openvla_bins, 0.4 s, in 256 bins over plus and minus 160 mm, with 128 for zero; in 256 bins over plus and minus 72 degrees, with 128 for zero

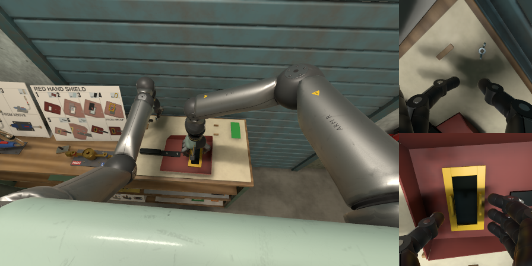R -18 89 772, -1 53 85, -100 -6 2, 61, tips 0 -39 145, 23 39 146, 0 39 147, -23 39 146. L -250 -81 865, -10 50 86, 74 -54 40, 25, tips 0 27 145, 23 -98 133, 0 -16 147, -23 -102 129. Base. Head 4 57. Camera 770, 0 -54 -84

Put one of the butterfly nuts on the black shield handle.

128 128 128 128 128 128 124 128 128 128 128 128 128 128 128 128 128 128 128 126 113 146 128 131 135 33 128 126 128 128 128 128 128 128 127 128 128 127 128 128 128 128 128
